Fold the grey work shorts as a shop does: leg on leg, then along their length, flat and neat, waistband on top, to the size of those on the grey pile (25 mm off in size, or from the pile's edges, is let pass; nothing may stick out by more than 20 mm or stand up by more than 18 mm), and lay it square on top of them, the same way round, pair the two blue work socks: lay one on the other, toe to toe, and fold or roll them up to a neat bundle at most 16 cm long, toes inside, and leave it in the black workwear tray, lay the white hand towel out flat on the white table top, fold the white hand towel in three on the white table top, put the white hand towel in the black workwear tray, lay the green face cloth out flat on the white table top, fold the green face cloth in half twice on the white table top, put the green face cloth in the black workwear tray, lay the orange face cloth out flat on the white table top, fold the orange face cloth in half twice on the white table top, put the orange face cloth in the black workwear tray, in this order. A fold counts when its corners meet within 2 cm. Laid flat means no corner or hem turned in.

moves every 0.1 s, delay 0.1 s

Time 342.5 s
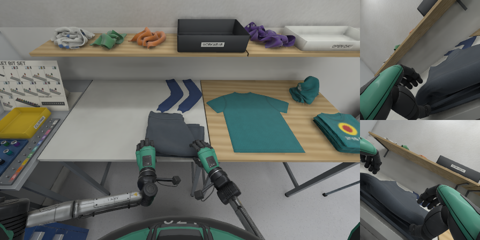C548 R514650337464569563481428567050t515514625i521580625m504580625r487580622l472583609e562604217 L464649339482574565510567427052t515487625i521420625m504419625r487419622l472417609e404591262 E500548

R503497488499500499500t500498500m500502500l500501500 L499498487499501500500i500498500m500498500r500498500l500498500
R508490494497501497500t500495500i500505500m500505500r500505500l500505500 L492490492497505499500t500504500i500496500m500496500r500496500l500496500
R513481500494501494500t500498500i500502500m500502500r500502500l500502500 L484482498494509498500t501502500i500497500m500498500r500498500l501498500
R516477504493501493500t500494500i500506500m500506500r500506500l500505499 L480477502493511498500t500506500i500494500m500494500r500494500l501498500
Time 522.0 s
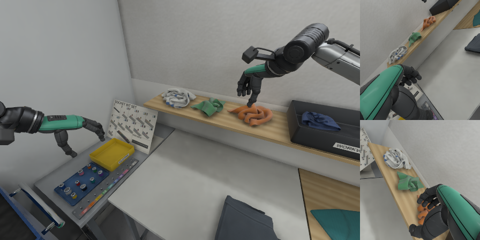C532 R553549371498599517489483598050t515514624i521579625m504579626r487580622l472582610e610537280 L422578343516598514427521435073t515497624i521409625m504409625r487408622l473407608e370540242 E500532

R483500503500496500500 B505506477
R484500503500496500500 B505506478
R484500502500495500500 B505505478
R484500502500495500500 B505505478
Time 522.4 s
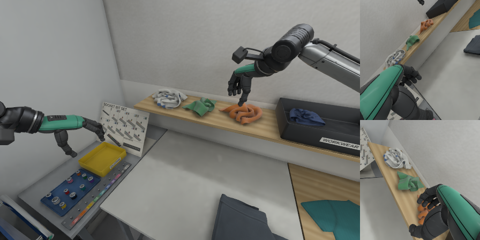C532 R546549372497599517482483597050t515514624i521579625m504579626r487580622l472582610e607538284 L422578343516598514427521435073t515497624i521409625m504409625r487408622l473407608e370540242 E500532

R486500503500496500500 B505505479
R486500502500496500500 B504505480
R485499501500496500500 B504505480
R486499500500496501500 B504505481
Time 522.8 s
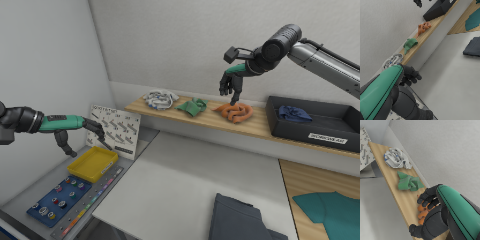C532 R539549373496599516476484596050t515514624i521579625m504579626r487580622l472582610e604538287 L422578343516598514427521435073t515497624i521409625m504409625r487408622l473407608e370540242 E500532

R487499501501497501500 B504505482
R487500501501497500500 B504505482
R488500501500497500500 B504504483
R489500501500497500500 B503504484
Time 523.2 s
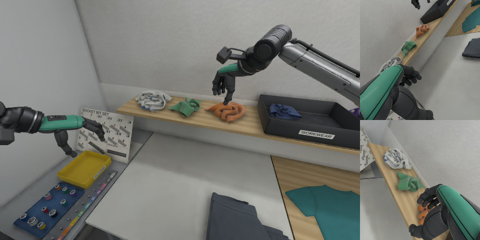C531 R533549374495598517471483594050t515514624i521579625m504579626r487580622l472582610e601538290 L422578343516598514427521435073t515497624i521409625m504409625r487408622l473407608e370540242 E500532

R490500500500497500500 B503504485
R490499499500497500500 B503504486
R490499499500497500500 B503503487
R491500500500497500500 B503503488
